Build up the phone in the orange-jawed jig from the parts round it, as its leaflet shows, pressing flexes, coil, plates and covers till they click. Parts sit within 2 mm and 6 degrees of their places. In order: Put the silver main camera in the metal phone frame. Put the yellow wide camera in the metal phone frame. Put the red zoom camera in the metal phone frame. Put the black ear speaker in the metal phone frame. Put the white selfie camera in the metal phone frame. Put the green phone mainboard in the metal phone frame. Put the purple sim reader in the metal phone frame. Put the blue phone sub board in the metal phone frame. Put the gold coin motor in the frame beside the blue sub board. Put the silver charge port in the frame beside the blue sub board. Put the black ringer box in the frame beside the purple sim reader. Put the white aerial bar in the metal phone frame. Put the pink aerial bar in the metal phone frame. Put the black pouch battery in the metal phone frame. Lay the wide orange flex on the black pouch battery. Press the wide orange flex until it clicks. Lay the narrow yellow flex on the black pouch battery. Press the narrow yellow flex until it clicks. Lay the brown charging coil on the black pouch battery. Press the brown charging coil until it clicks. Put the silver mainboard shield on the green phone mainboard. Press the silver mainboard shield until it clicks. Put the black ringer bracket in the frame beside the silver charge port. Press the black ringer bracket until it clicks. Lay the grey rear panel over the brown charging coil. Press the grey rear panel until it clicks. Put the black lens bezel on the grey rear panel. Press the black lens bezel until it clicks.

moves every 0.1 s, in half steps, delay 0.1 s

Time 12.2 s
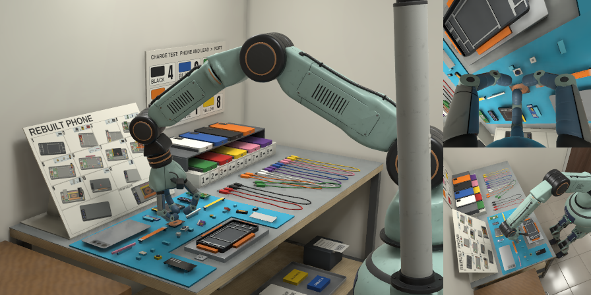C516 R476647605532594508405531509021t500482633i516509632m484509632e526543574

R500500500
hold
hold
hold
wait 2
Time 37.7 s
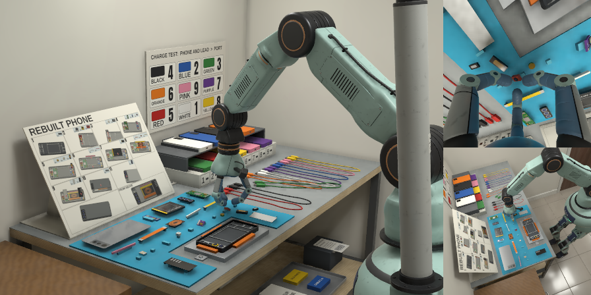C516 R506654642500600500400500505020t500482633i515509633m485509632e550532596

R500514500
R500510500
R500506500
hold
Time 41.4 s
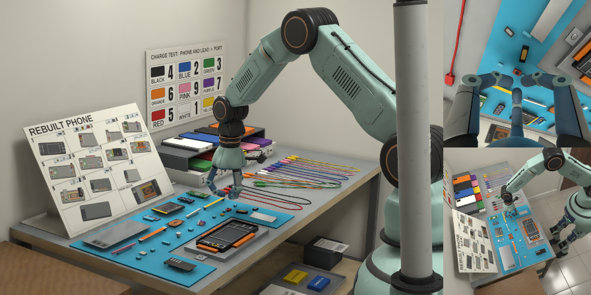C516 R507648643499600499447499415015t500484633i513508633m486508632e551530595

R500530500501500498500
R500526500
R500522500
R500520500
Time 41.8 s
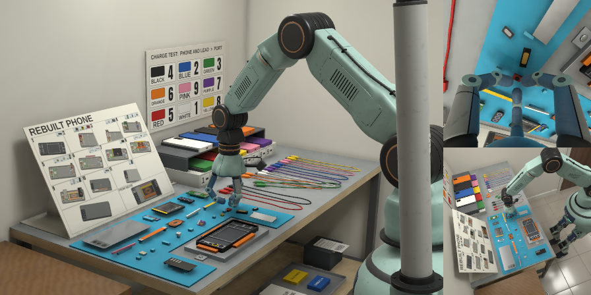C516 R507654643500600500447500415015t500484633i513508633m486508632e549533597

R500516500
R500510500
R500504500
hold
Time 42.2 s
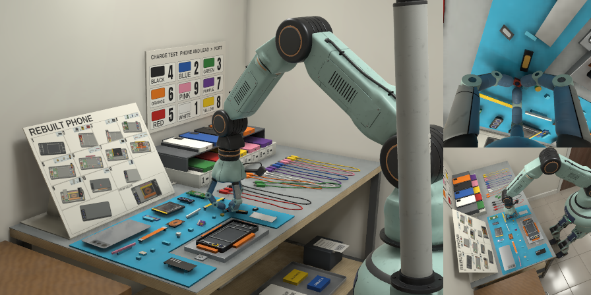C516 R507657643500600500447500415015t500484633i513508633m486508632e549534597

Rt500505500i496497500m504498500
hold
Rt500505500i495497500m504498500
Rt500501499i497499498m503499498
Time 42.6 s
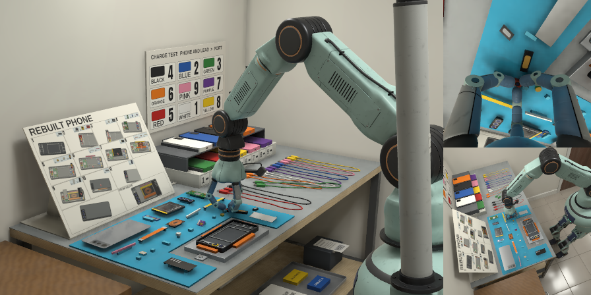C516 R507657643500600500447500415011t500488633i512506634m487507634e549534597

Ri496499496m504498496
hold
Rm504499497
Ri496500498
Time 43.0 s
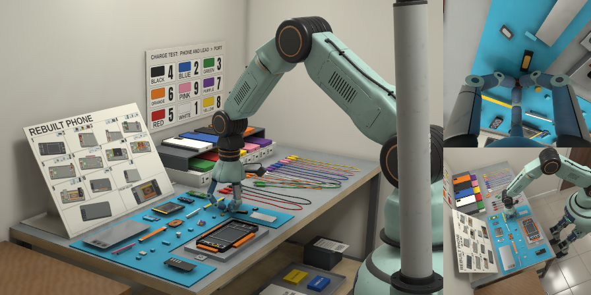C516 R507657643500600500447500415011t500488632i512506633m487506633e549534597

Rm504500498
hold
hold
Rt500501499i496499498m503499498
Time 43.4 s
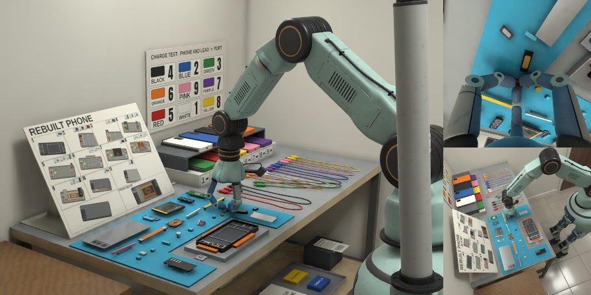C516 R507657643500600500447500415011t500488632i512506633m487506633e549534597

hold
hold
R500482500
R500466497499500502500
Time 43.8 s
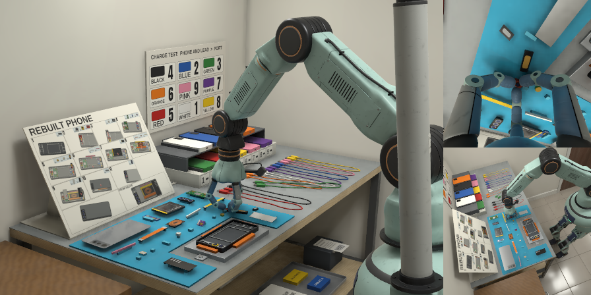C516 R507656643500600500447500415011t500488632i512506633m487506633e549533597

R497462473496500502500
R492466445494500500500
R486480422493500499500
R483494409490500499500
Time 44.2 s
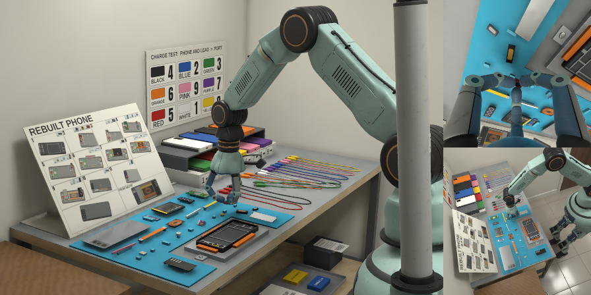C516 R505649632500600496447496416011t500488632i512506633m487506633e550526591

R484500405489500501500
R484500402487500500500
R483500403487500500500
R483500403487500500500
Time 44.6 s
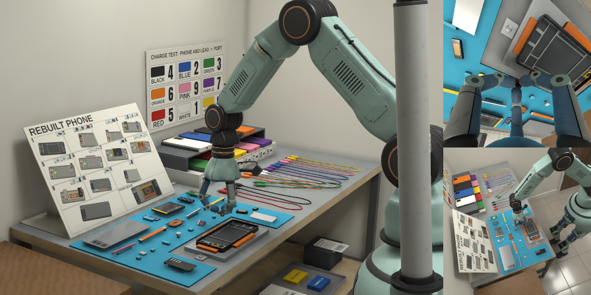C516 R502649611500599488446490416011t500488632i512506633m487506633e549522583

R484500402489500501500
R484502405489500501500
R485500408489500501500m504499498
R487500417489500501500
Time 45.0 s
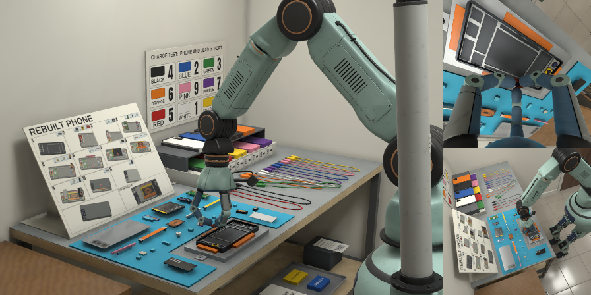C516 R498649589499598481446483417011t500488632i512506633m487506633e547520575

R490506438492500501500
R493510459494500500500
R497508479
R498504493497500500500
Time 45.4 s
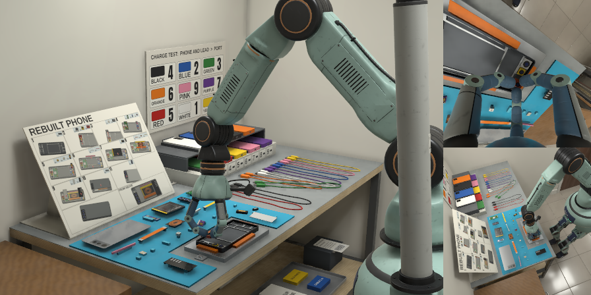C516 R497650579499597477446480418011t500488632i512506633m487506633e545520572

hold
hold
hold
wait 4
R500506500501498498500
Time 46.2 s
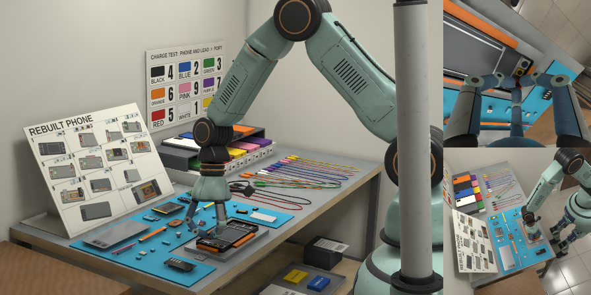C516 R497651579499597476446479418011t500488632i512506633m487506633e545520572

R500512500504498498500
R500514500505500497500
R502512501
R502510501
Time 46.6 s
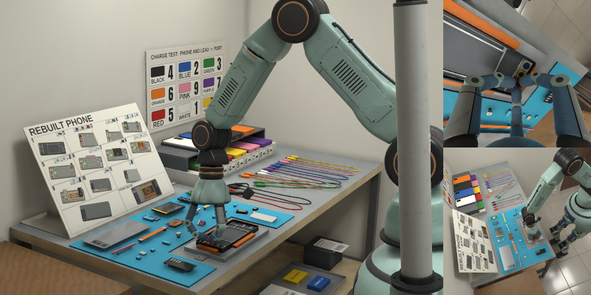C516 R497653579501598479447483417011t500488632i512506633m487506633e543521572

R500506500
R499504502i496499497
R497502503
hold
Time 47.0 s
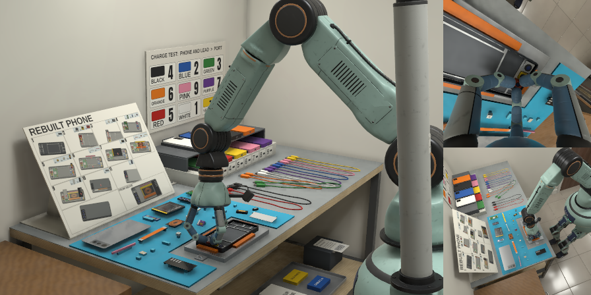C516 R497654579501598478447483417011t500488632i512506633m487506633e542522572

R500500503i496499498
hold
Rm503499498
hold
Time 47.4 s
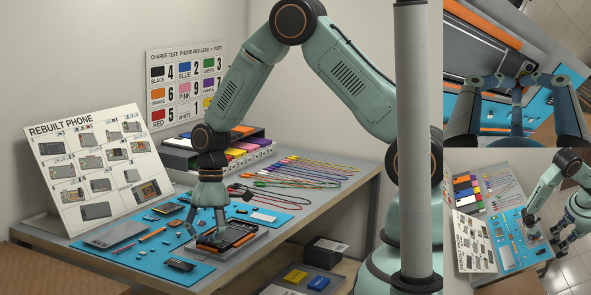C516 R497654580501598479447483417010t500489632i513506633m487506632e542522573

hold
Ri496499498
Rt500499500i497500498m502500499
Rt500496501i500501499m499502500
R500498503t500495501i501502500
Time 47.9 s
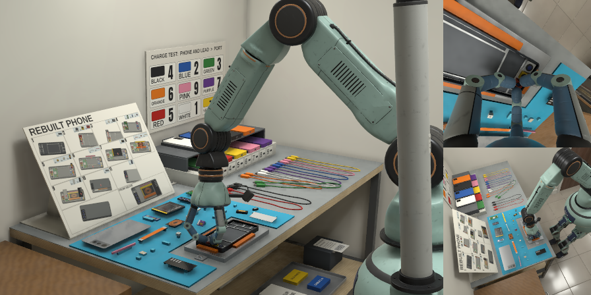C516 R497654580501598479447483417011t500488632i513506633m487506632e542522573

R500496500m498502500
Rm499501500
R500500500
hold
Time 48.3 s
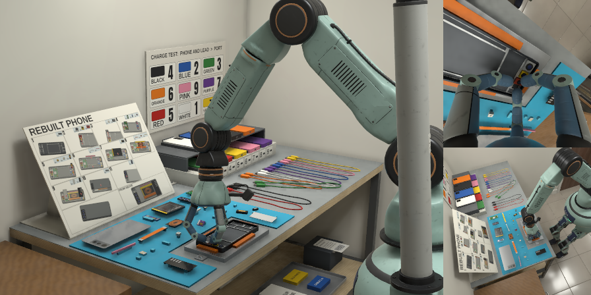C516 R497654580501598479447483417016t500484632i514508633m486508632e543522572

hold
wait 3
R503478505501502498500
R508460515501506498500t500501500i499499500m501499500
R522468545501512498500
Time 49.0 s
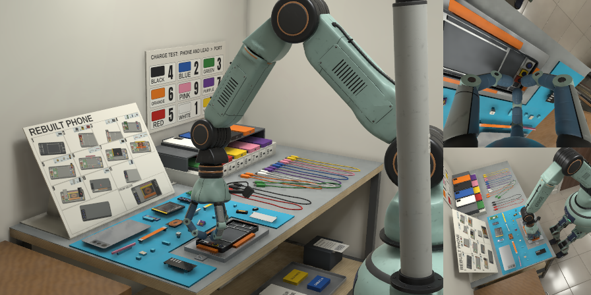C516 R497649582501598479445483418016t500484632i514508633m486508632e545519572

R534488574503518497500
R539496589503522497500
R542498592504526495500
R544500593504532495500
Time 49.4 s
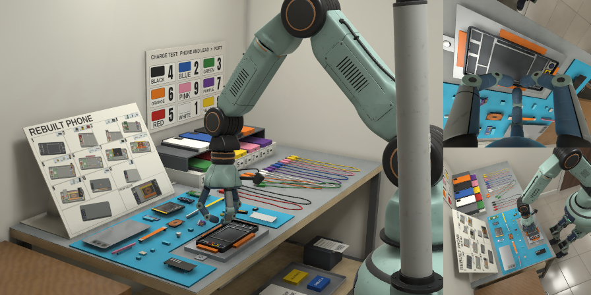C516 R506647600500598481432486428014t500485632i513507633m487508632e551519579

R544500593505534497500
R544500593507534495500
R541500593505534494500
R542500592504532495500
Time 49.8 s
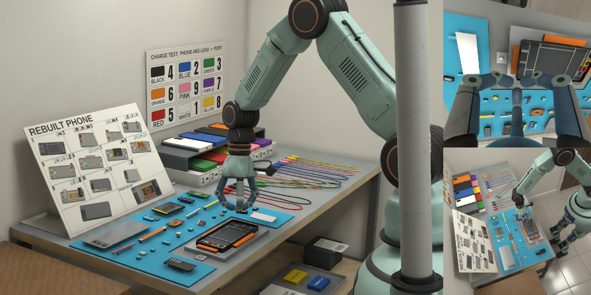C516 R515647621499599484415490448014t500485632i513507633m487508632e555521588

R542500592505530497500
R542500589504528498500
R537500582504526498500
R530502566504520498500
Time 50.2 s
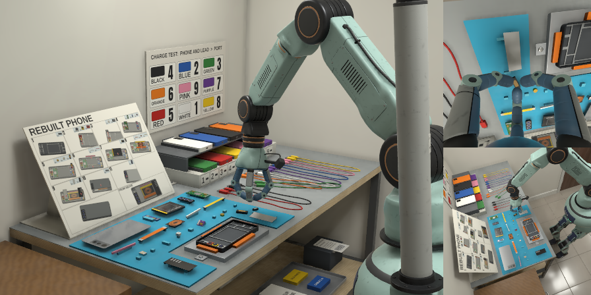C516 R524647640497599487405493468014t500485632i513507633m487508632e560524597

R520502547504514498500
R510502522501508498500
R503500505
R500500500
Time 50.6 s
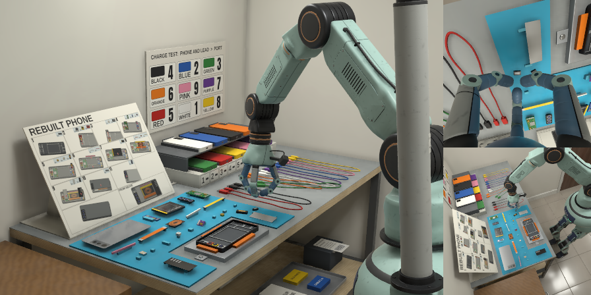C516 R526648647497599488403494475014t500485632i513507633m487508632e561526600

hold
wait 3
R498514499
R498528496
R498530496
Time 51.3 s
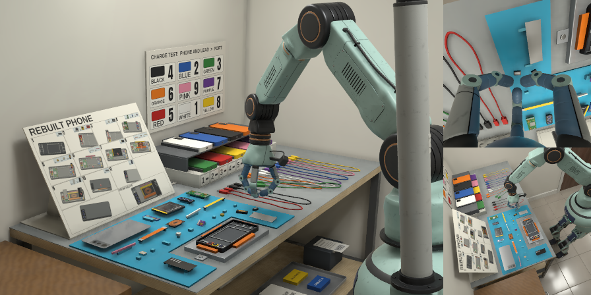C516 R526650646497599488404494474014t500485632i513507633m487508632e561528601

R500526497502502501500
R500524497
R500520497500500500500
R500516497
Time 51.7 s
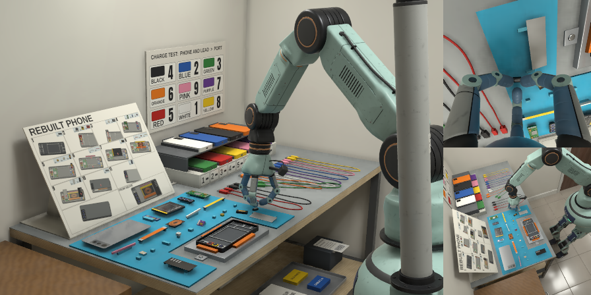C516 R526656646497599488403494475014t500485632i513507633m487508632e559530602

R498510499
R500504500
hold
R500500500t500505500i495498500m504498500
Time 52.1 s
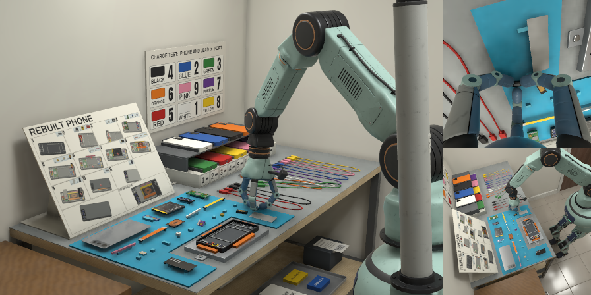C516 R526657645497599488403494475014t500485632i513507633m487508632e559531603

hold
Rt500505500i495497500m504498500
Rt500501499i498499498m501499499
Rt500502498i496497496m503498497
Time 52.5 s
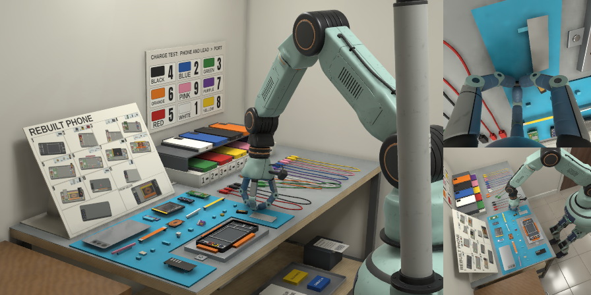C516 R526657645497599488403494475009t500488633i511506634m489507633e559531603

hold
Rt500502498m503498498
hold
hold
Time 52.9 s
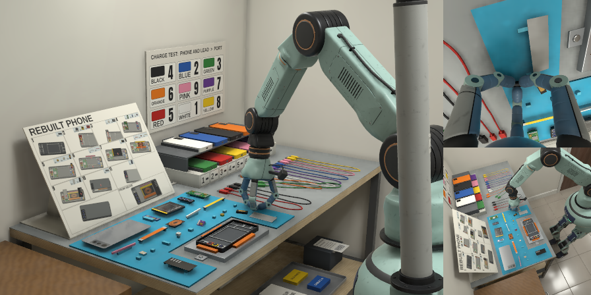C516 R526657645497599488403494475009t500487633i511506634m489507633e559531603

hold
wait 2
R500480500
R497462495499498502500
R485460469499496504500
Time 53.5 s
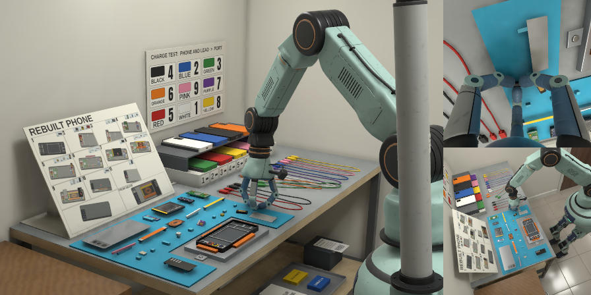C516 R526654645496599488403494475009t500487633i511506634m489506633e560528601

R467468440498494506500
R454482418498492509500
R451496410496492510500
R449500406496492510500
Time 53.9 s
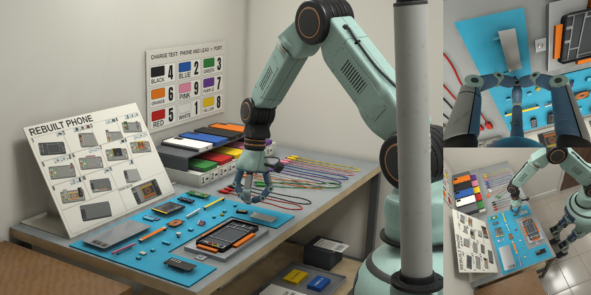C516 R518649631492599487405488470009t500487633i511506633m489506633e558522592

R449500406495490512500
R449500406497490513500
R449500406497490513500
R449500406497488513500
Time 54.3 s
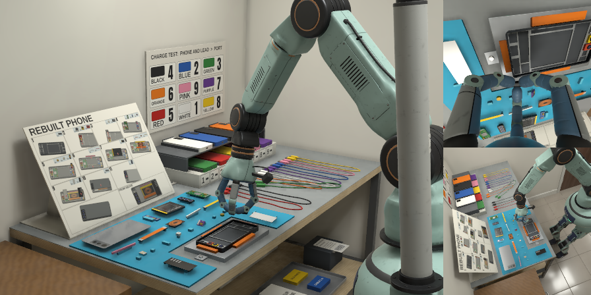C516 R507649610485598484409480464009t500487633i511506633m489506633e554518583

R449500409497490513500
R449502409496492510500
R454502415496492510500
R464506435498492509500
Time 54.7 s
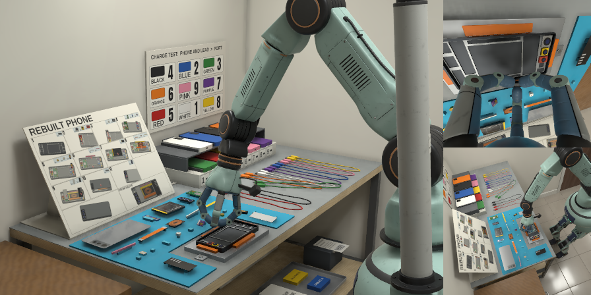C516 R496649589478596481414472458009t500487633i511506633m489506633e550517575

R477508459499496507500
R489508480499498504500
hold
hold
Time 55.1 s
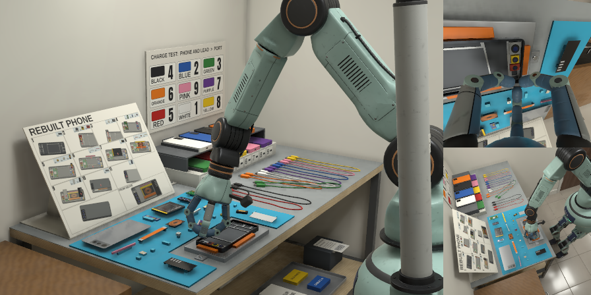C516 R492651582475595480416468455009t500487633i511506633m489506633e548517573

hold
hold
Rm502499499
hold
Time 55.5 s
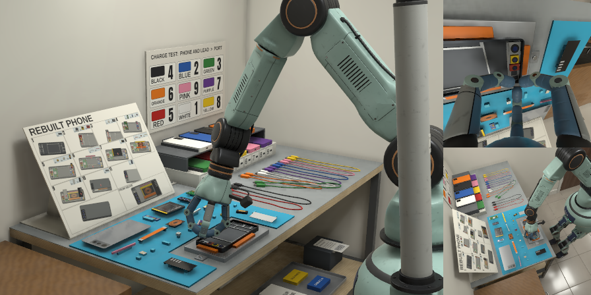C516 R492651582475595480416468456009t500487633i511506633m489506633e548517573

hold
hold
R500508500501500498500
R498514499504500498500
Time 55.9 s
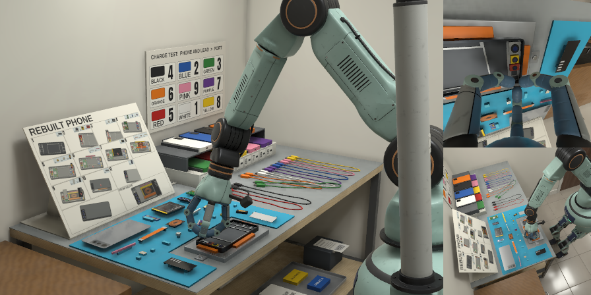C516 R492651582475595480416469455009t500487633i510506633m489506633e548518573

R498514499504500498500
R501510498503500497500
hold
hold
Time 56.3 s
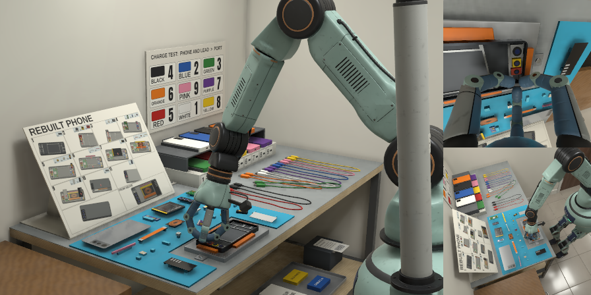C516 R492653582477596482416471455009t500487633i511506633m489506633e546519573

hold
R502500501
hold
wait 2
Rt500501499i498499498m501499499
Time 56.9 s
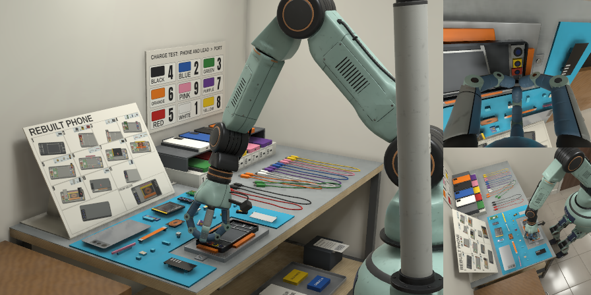C516 R492653582477596482416471455009t500487633i510506633m489506633e547519573

Rt500501500i499500500m501500500
Rt500498500i502501500m498501500
R500498500t500497500i503502500m497502500
R500496500
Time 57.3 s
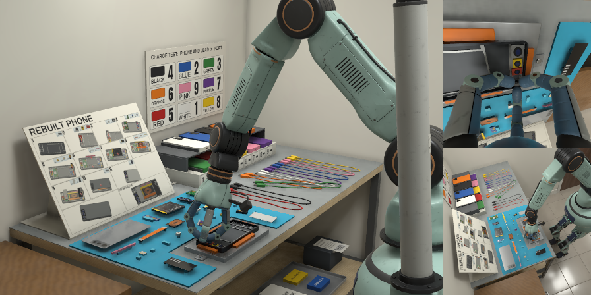C516 R492653582477596482416471455014t500485633i512507633m487508633e547519573

Ri502501500m499501500
hold
hold
Ri500500499
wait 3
R499480502503496500500
R493462505505488497500
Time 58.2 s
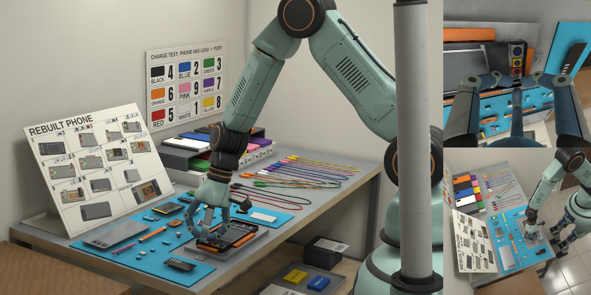C516 R492652582477596482416471454016t500484633i513508632m486508633e548517572

R473466519512476492500t500503498i497498498m504498498
R452480538520464486500t500501500i499500500m500499500
R444492547523456483500t500503498i496498497m504497497
R444498547523454483500t500506497i492496495m508495495
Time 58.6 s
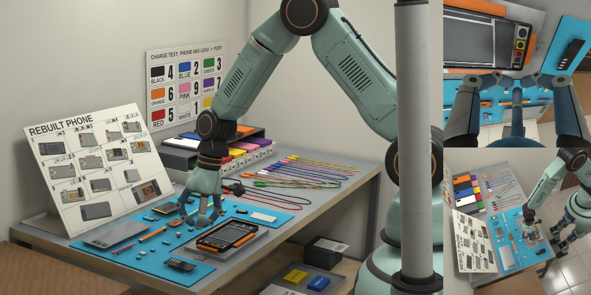C516 R485646588487599489427483434012t500486632i512507632m488507632e544520571

R455498537519460484500t500500501i501500501m500500501
R468500525515470486500m497502503
R484500513508484491500
R495500503
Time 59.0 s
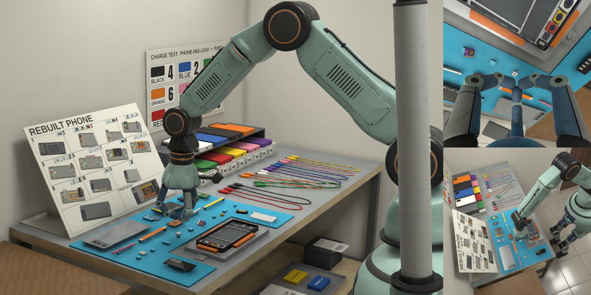C516 R476646595500600499446499416010t500487632i511506631m489506632e538526571

hold
hold
hold
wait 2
R498514499
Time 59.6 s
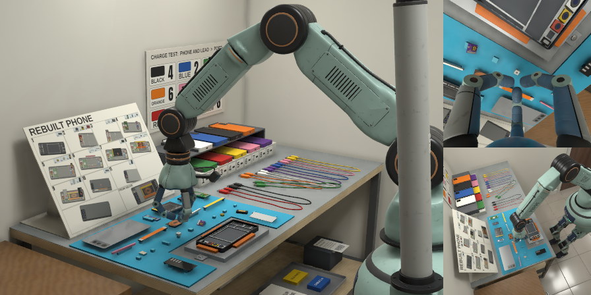C516 R476646595500600500446500416012t500486633i512507632m488507633e537526571

R498528499499498502500
R498530499
R500526500502500501500
R500522500
